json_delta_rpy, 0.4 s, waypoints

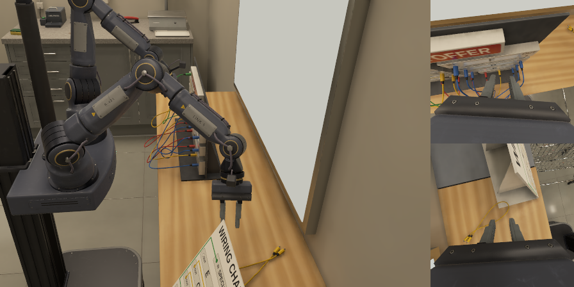R 540 -435 192, -5 -39 -92, -99 13 0, 30. L 444 158 288, 49 -12 -87, -25 -97 0, 30. Base. Camera 351 -1246 950, 14 85 -51, 99 -14 4

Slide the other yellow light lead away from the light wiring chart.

{"right": {"position": {"x": -8.3, "y": -15.5, "z": -79.3}, "rotation": {"roll": 1.8, "pitch": -0.2, "yaw": -27.0}}, "left": {"position": {"x": 0.5, "y": 18.9, "z": -5.4}, "rotation": {"roll": 0.3, "pitch": 0.6, "yaw": -1.4}}, "base": {"forward": 0.1, "left": -0.3, "turn_left": 0.0}}
